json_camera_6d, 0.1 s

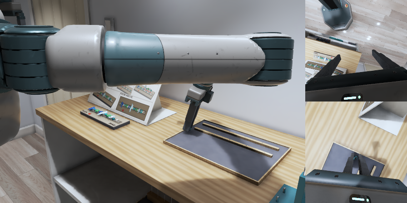R 130 91 981, -22 87 45, 48 -31 82, 18. L -554 -212 1043, 1 94 34, -94 -11 32, 128. Base. Camera 456, -1 -94 -34
{"right": {"position": [0.130, 0.091, 0.981], "rotation": [-0.849, -0.395, 0.350, 0.481, -0.308, 0.821], "gripper": 0.018}, "left": {"position": [-0.554, -0.212, 1.043], "rotation": [-0.337, 0.325, -0.884, -0.942, -0.107, 0.319], "gripper": 0.128}, "base": [0.000, 0.000, 0.000]}

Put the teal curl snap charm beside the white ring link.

{"right": {"position": [0.130, 0.098, 0.983], "rotation": [-0.849, -0.396, 0.349, 0.480, -0.306, 0.822], "gripper": 0.000}, "left": {"position": [-0.554, -0.211, 1.043], "rotation": [-0.337, 0.325, -0.884, -0.942, -0.107, 0.319], "gripper": 0.128}, "base": [0.000, 0.000, 0.000]}
